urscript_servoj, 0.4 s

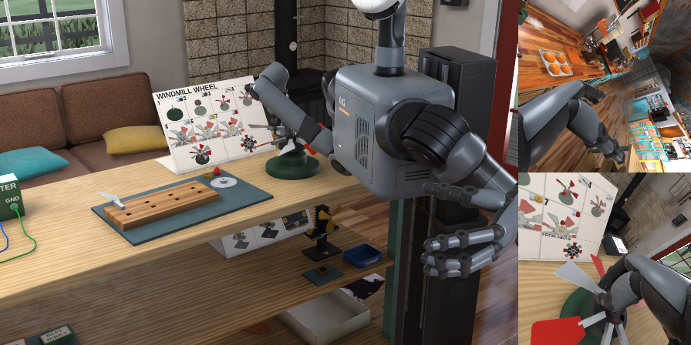R joints -17 23 59 118 -3 -107 54, 124 -692 162, 1 1 -100, -39 -92 -1, 6, tips 17 34 123, 24 57 125, 6 57 124, -14 43 56. L joints -44 17 83 124 -70 65 -117, 235 529 409, 89 -45 -1, -42 -84 34, 96, tips 17 13 122, 29 -106 123, 6 -107 125, -18 -107 121. Torso joints 678. Base. Camera 623 1163 772, -21 -90 -38, -97 24 -3
servoj([-0.2949, 0.3960, 1.0264, 2.0606, -0.0601, -1.8702, 0.9365]) # right
rq_move(238) # right
set_thumb([0.017, 0.034, 0.123]) # right
set_index([0.024, 0.057, 0.125]) # right
set_middle([0.006, 0.057, 0.124]) # right
set_ring([-0.014, 0.043, 0.056]) # right
servoj([-0.7633, 0.2960, 1.4420, 2.1665, -1.2285, 1.1261, -2.0393]) # left
rq_move(0) # left
set_thumb([0.017, 0.013, 0.122]) # left
set_index([0.029, -0.106, 0.123]) # left
set_middle([0.006, -0.107, 0.125]) # left
set_ring([-0.018, -0.107, 0.121]) # left
set_torso([0.678])
set_base([0.000, 0.000, 0.0000])

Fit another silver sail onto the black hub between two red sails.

servoj([-0.2985, 0.3786, 1.0178, 2.0568, -0.0706, -1.8474, 0.9449]) # right
rq_move(255) # right
set_thumb([0.020, 0.057, 0.115]) # right
set_index([0.023, 0.046, 0.120]) # right
set_middle([0.006, 0.046, 0.119]) # right
set_ring([-0.013, 0.043, 0.056]) # right
set_base([0.000, 0.000, 0.0003])
